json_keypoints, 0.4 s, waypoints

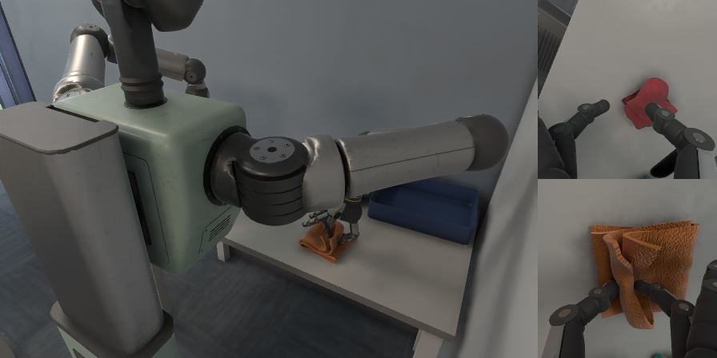R 466 -206 37, 0 18 -98, 3 98 18, 17, tips 0 -19 144, 23 94 136, 0 15 146, -23 95 136. L 481 294 144, 0 0 -100, 87 50 0, 42, tips 0 31 145, 23 -102 129, 0 -29 147, -23 -102 129. Base. Camera -317 -473 726, 72 46 -52, 53 -85 -1
{"right": {"points": [465.6, -227.6, 154.7, 464.9, -224.3, 33.3, 466.1, -187.8, 40.0], "thumb": [0.0, -19.5, 144.3], "index": [23.0, 94.2, 136.3], "middle": [0.0, 15.4, 146.0], "ring": [-23.0, 94.6, 135.8]}, "left": {"points": [481.2, 294.1, 264.3, 507.5, 309.8, 144.2, 453.8, 278.7, 144.4], "thumb": [0.0, 30.7, 145.1], "index": [23.0, -102.3, 129.3], "middle": [0.0, -29.1, 146.5], "ring": [-23.0, -102.3, 129.3]}, "base": [0.0, 0.0, 0.000]}

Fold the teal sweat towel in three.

{"right": {"points": [464.8, -240.5, 159.2, 463.6, -259.3, 37.5, 465.4, -204.5, 41.5], "thumb": [0.0, -27.5, 144.5], "index": [23.0, 103.8, 128.1], "middle": [0.0, 26.1, 146.1], "ring": [-23.0, 102.4, 129.4]}, "left": {"points": [481.3, 294.0, 264.3, 507.7, 309.7, 144.2, 453.8, 278.5, 144.4], "thumb": [0.0, 31.1, 145.0], "index": [23.0, -102.8, 129.7], "middle": [0.0, -28.7, 146.5], "ring": [-23.0, -102.8, 129.7]}, "base": [0.1, 0.0, 0.000]}
